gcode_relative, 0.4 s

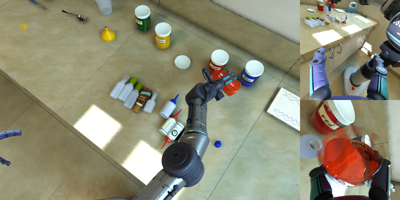R 441 -591 88, 48 -73 -49, -3 -57 82, 49, tips 0 -29 95, 8 30 96, -8 33 97. L 302 106 123, -20 -92 -33, -97 14 20, 83, tips 0 50 96, 8 -49 97, -8 -49 97. Camera 66 -311 840, 41 -2 -91, -13 -99 -4

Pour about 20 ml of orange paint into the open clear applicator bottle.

T1 G91 G1 X-0.2 Y0.6 Z-6.9 A-1.5 B0.8 C0.0 S33.9
